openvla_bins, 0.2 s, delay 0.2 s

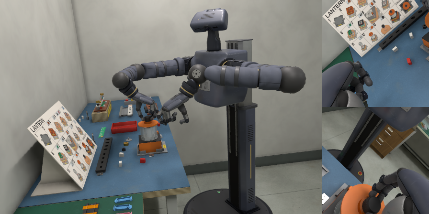R -65 51 1342, 8 96 27, 96 -14 23, 24, tips 15 29 123, 24 69 125, 6 67 124, -10 40 64, -21 39 57. L 50 73 1111, 9 96 26, 100 -8 -2, 30, tips 16 -16 107, 16 -78 107, 6 -44 74, -10 -41 66, -21 -39 60. Base. Camera 555, -9 -96 -26

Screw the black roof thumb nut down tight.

128 128 128 129 133 129 21 128 128 128 128 127 128 128 128 128 128 128 127 128 127 128 128 128 128 128 128 128 78 128 128 128 128 128 128 128 128 128 128 128 128 128 128 128 128 128 128
